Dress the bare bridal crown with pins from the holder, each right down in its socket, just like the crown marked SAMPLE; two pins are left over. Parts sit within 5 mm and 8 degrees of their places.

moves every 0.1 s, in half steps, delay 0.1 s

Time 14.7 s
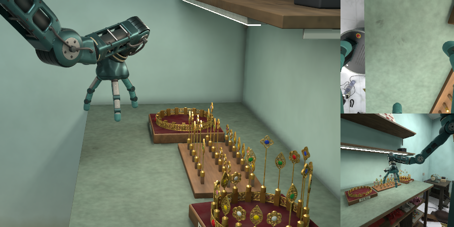C516 R459598591500600500596500473148t500416653i573542653m427542653e433544536

hold
R505506492501502494500t500506500i495497500m505497500
R510514479504506488500t500512500i490494500m510494500
R515518461507508481500i490494500m510494500
R521518444507508474500t500509500i491495500m509495500
R522518428506506470500t500506500i491495500m509495500
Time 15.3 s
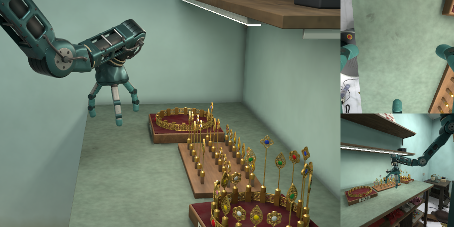C516 R463602583514599504594488468126t500428653i562536653m438536653e428552527

R525516417505504468500t500505500i491495500m509495500
R528514408504500466500t500505500i491495500m509495500
R528510400501498466500t500507500i491495500m509495500
R528506396497494466500t500508500i490495500m509495500
R528502393494492468500t500508500i490494500m510494500
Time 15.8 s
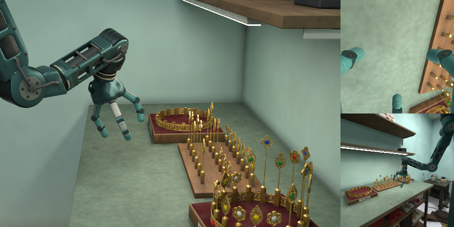C516 R470604561540591507587464467103t500437653i550529653m450529653e416562510

R527500392489490472500t500508500i490494500m510494500
R525496393484488472500t500508500i490494500m510494500
R524492394480488473500t500508500i490494500m510494500
R521490393477488476500t500508500i489494500m511494500
R521488393475488480500t500511500i489494500m511494500
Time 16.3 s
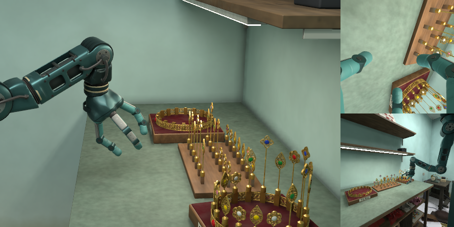C516 R477603531562579502578439482073t500449653i536521653m464521653e402566496

R520486391472486483500t500512500i489494500m511494500
R517484391469486485500t500512500i489493500m511493500
R514482393466488489500t500513500i489493500m511493500
R512480394465490494500t500513499i494497499m506497499
R508476392465490497500t500513499i494497499m506497499
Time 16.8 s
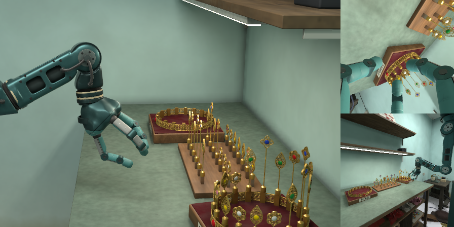C516 R482598499572568490569429513034t500469653i519511653m481511653e392567491

R504472392464490500500t500513500
R498470394464490504500t500507497i488493494m512493494
R490468397465492509500t500501500i499499500m501499500
R483466397466494510500t500501500
R475462399467496512500t500512496i490494495m510494495
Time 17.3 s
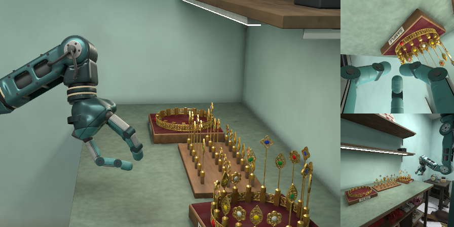C516 R480590473571567477569439538016t500479651i512507650m488507650e391567491

R470458403468496516500t500500501i503501502m498501502
R467456405472496519500t500503499i496498498m504497498
R463456407473498520500t500495503i508504504m492504504
R460454409475500521500i505503502m495503502
R456450411478502524500
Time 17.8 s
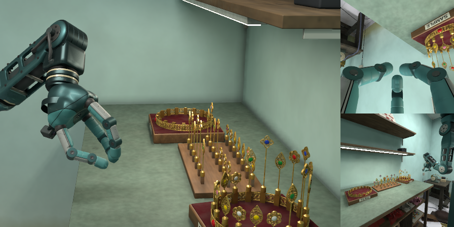C516 R469578444560570461576465555017t500482652i514508652m486508652e395567492

R456450414480502525500
R455452417484502523500
R459452422485504521500
R461456430488504522500
R467464443490504518500
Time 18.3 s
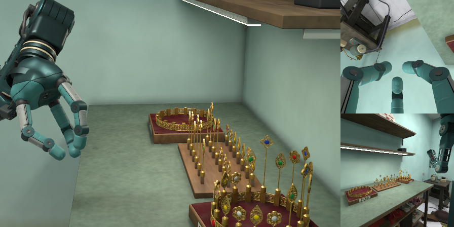C516 R457566424545574451581488557020t500481653i516509652m484509652e403566487

R473470455494502513500
R483480473497502509500
R492492488
hold
hold
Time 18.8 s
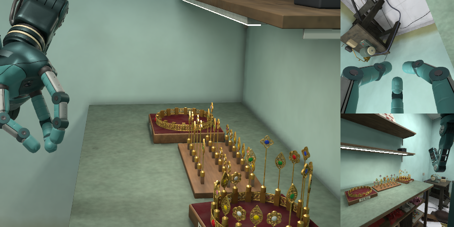C516 R452561416537577448583498556020t500481653i516509652m484509652e409565482

hold
hold
hold
B500500504
B499500510
B499500517
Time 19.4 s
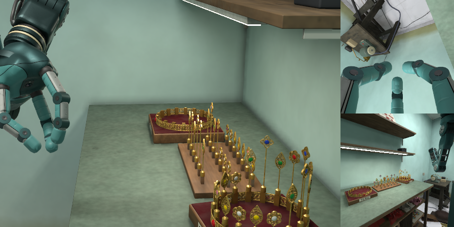C516 R453561416538576448583498556020t500481653i516509652m484509652e409565482

B499500523
R501500502 B498500530
B498500536
B498500542
B497500547
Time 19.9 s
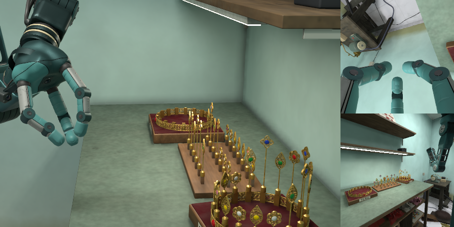C516 R460561425543576452576498565020t500481653i516509652m484509652e410565485

B497500553
B497500557
R501498502 B496500562
B496500567
B496500571
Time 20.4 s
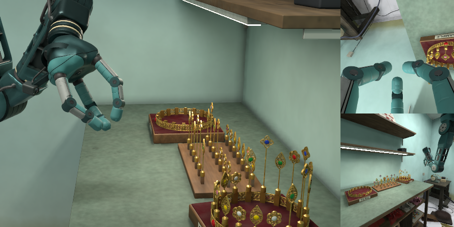C516 R472561445552576462561498579020t500481653i516509652m484509652e410565493

B496500574
B495500577
B495500580
R498500501 B495500583
B495500585
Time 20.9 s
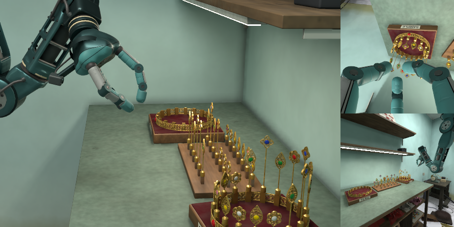C516 R480561474561576478536498593020t500481653i516509652m484509652e408565502

B495500586
B495500586
B495500586
B495500586
B495500585
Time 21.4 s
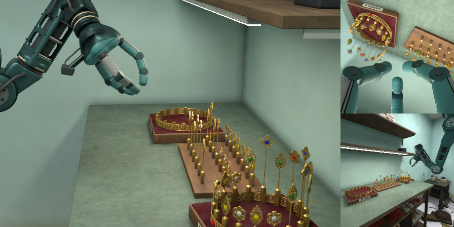C516 R479561509564576499505498600020t500481653i516509652m484509652e402565512

B495500584
B495500582
B495500580
B495500576
B495500573
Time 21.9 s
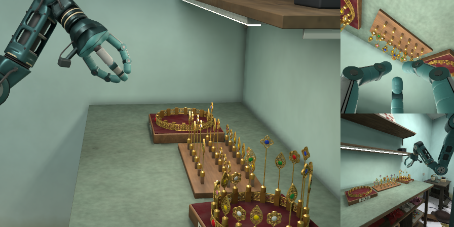C516 R467561542561576520471498596020t500481653i516509652m484509652e391565521

B496500569
R502500499 B496500565
B496500560
B496500556
B497500550
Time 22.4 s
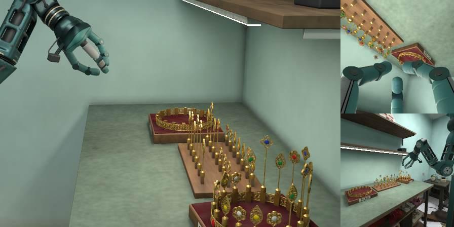C516 R452561563555576534450498586020t500481653i516509652m484509652e383565524

B497500544
B498500538
B498500532
R502500499 B498500526
B498500520
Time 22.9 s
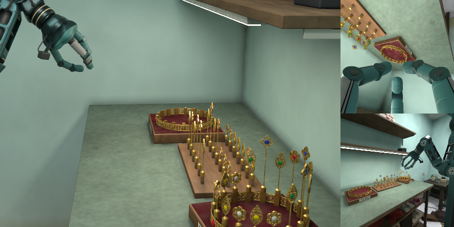C516 R442561572550576541439498579020t500481653i516509652m484509652e379565525

B499500514
hold
B503500501
B511500499
R501502502 B521500499
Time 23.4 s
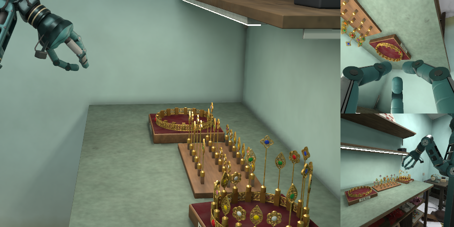C516 R439560575548576543436497577020t500481653i516509652m484509652e378565527

B531500497
B541500496
B549500496
B556500497
B561500497
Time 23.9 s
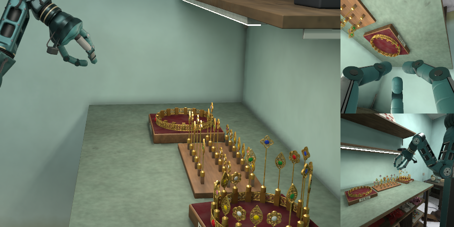C516 R443561595549576543436498577020t500481653i516509652m484509652e381565543

B565500497
B568500497
B569500498
B567500498
B564500498
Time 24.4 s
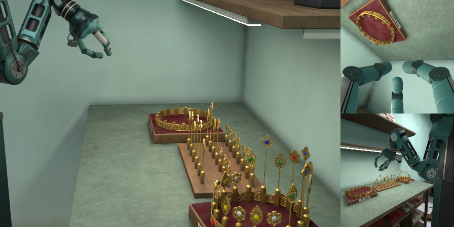C516 R450561630549576542437498578020t500481653i516509652m484509652e387565577

B561500498
B555500498
B547500498
B538500499
B529500499
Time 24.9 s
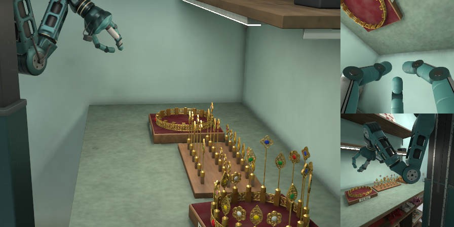C516 R456561661549577541437498578020t500481653i516509652m484509652e394565612

B519500500
B509500500
B502500498
B500500492
B501500484
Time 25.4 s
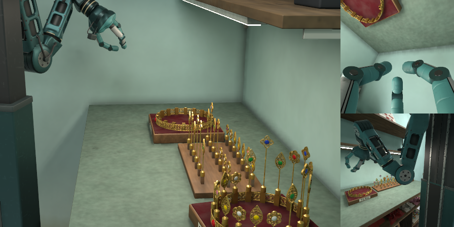C516 R458561665550576541438498579020t500481653i516509652m484509652e395565617

B502500475
B502500467
B502500459
R502500499 B503499452
R501498494 B504499446
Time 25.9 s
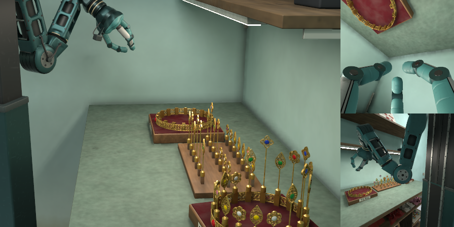C516 R467561656554576535448498585020t500481653i516509652m484509652e399565616

B504499440
B504499435
B504499430
B504499426
B505499422
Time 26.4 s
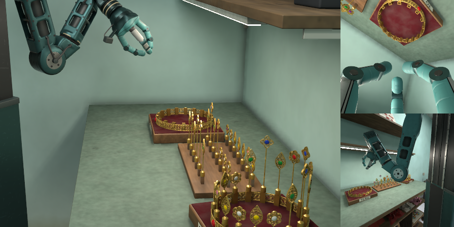C516 R483561635561576521470498595020t500481653i516509652m484509652e407565613

B505499419
B505499417
B505499416
B505499417
B505499418
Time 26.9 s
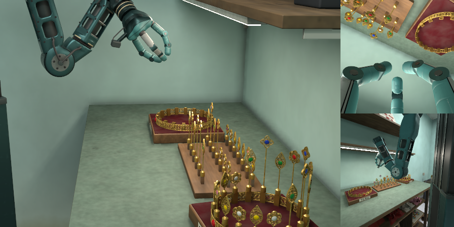C516 R496561605564576502500498600020t500481653i516509652m484509652e416565607

B505499418
B504499420
B504499423
B504499427
B504499431
